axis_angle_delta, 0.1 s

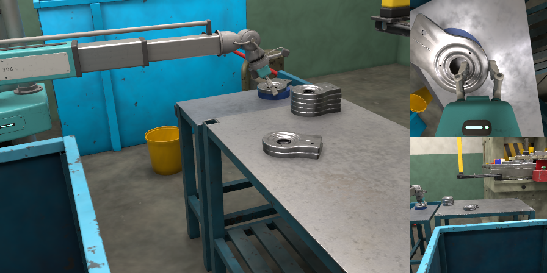R 174 949 2, 14 41 -90, 95 -33 0, 35. Camera 1402 253 440, -87 31 -39, 36 93 -6

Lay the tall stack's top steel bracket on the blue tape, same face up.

position: 0.0 0.0 0.3; rotation: -0.06 0.18 0.98 0.1; gripper: 0.0
